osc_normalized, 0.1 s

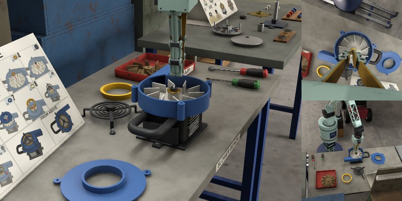R 713 -48 196, -1 -1 -100, 30 95 -2, 9. Base. Camera 817 1106 603, -3 -92 -40, -100 3 0

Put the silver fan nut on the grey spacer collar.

[0.014, 0.012, -0.028, 0.001, 0.000, 0.025, 0.93, 0.000, 0.000, 0.000]
